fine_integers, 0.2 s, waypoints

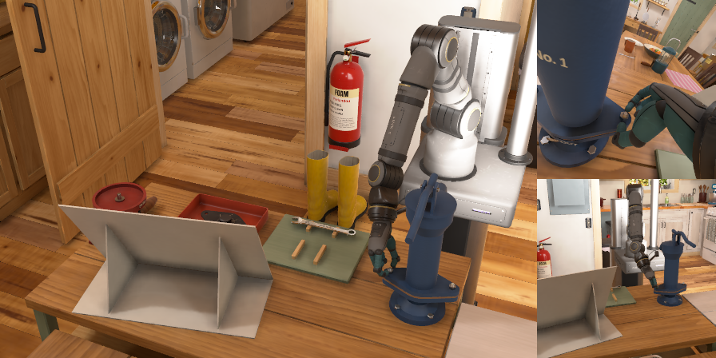R 507 -33 75, 13 40 -91, 96 -27 2, 14, tips 12 19 90, 15 53 91, 6 37 55. Base. Camera 1646 207 1035, -77 -36 -53, -41 91 -2
50659,-3303,7468,-22636,-17289,-5145,1385,1212,1879,9024,1494,5341,9108,569,3707,5506,0,0,0

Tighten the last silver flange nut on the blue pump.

50692,-3311,7521,-22377,-17751,-5045,1331,1312,2079,9024,1494,5541,9108,569,3707,5706,-1,5,5
